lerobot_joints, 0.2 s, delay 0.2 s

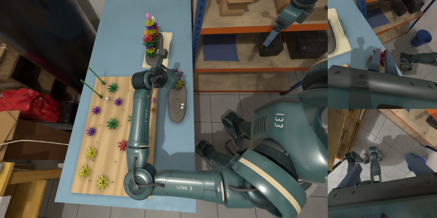R joints -8 121 35 125 -51 91 -133, 307 -282 200, 0 0 -100, 0 -100 0, 110. L joints 84 49 -72 98 -61 65 -41, 486 86 144, 4 -76 -64, -100 -6 0, 12. Torso joints 230. Base. Camera 234 335 681, 30 -17 -94, -68 -73 -9
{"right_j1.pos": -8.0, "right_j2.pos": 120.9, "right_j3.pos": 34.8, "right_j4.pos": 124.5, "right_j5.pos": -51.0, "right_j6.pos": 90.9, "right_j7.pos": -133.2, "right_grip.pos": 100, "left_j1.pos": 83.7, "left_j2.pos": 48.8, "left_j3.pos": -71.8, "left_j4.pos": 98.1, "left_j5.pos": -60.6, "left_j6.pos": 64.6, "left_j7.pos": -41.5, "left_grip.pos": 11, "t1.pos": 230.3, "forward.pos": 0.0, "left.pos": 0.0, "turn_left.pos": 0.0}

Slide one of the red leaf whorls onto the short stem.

{"right_j1.pos": -8.0, "right_j2.pos": 120.9, "right_j3.pos": 34.8, "right_j4.pos": 124.5, "right_j5.pos": -51.0, "right_j6.pos": 90.9, "right_j7.pos": -133.2, "right_grip.pos": 100, "left_j1.pos": 79.0, "left_j2.pos": 49.5, "left_j3.pos": -73.0, "left_j4.pos": 98.9, "left_j5.pos": -62.6, "left_j6.pos": 61.3, "left_j7.pos": -44.5, "left_grip.pos": 0, "t1.pos": 230.4, "forward.pos": -0.2, "left.pos": 0.1, "turn_left.pos": 0.0}
